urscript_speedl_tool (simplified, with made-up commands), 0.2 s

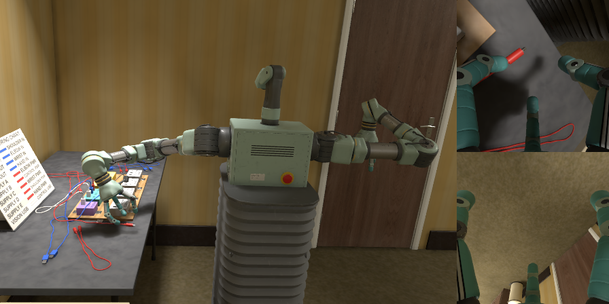R 621 445 1535, 0 100 0, -8 0 100, 142, tips 0 -82 147, 71 41 147, -71 41 147. L -357 658 1310, 52 86 -3, 85 -52 -4, 70, tips 0 43 145, 37 -22 145, -37 -22 145. Base. Camera 719, 2 27 96, 100 -7 0

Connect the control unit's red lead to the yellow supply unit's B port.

right: speedl(in_tool([-0.002, 0.001, 0.001, 0.00, 0.00, 0.00]), a=5)
right: rq_move(0)
right: set_thumb([0.000, 0.000, 0.000])
right: set_index([0.000, 0.000, 0.000])
right: set_middle([0.000, 0.000, 0.000])
left: speedl(in_tool([0.014, 0.011, 0.085, 0.05, -0.01, 0.09]), a=5)
left: rq_move(130)
left: set_thumb([0.000, 0.000, 0.000])
left: set_index([0.000, 0.000, 0.000])
left: set_middle([0.000, 0.000, 0.000])
set_base([0.000, 0.000, 0.00])
